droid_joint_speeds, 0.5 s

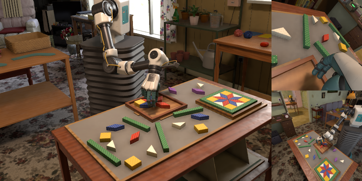R joints 21 24 88 -14 -101 79, 451 -484 68, 0 0 -100, 3 -100 0, 35, tips 15 22 124, 24 72 125, 6 72 125, -10 40 66, -21 39 59. Torso joints 321. Base. Camera 882 -1576 656, -40 82 -41, 91 41 -5

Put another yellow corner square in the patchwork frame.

[0.00, -0.01, 0.00, -0.01, -0.01, 0.00, 0.63, 0.000, 0.000, 0.000, 0.000, 0.000, 0.000, 0.000, 0.000, 0.000, 0.000, 0.000, 0.000, 0.000, 0.000, 0.000, 0.000, -0.060, -0.184, -0.004]
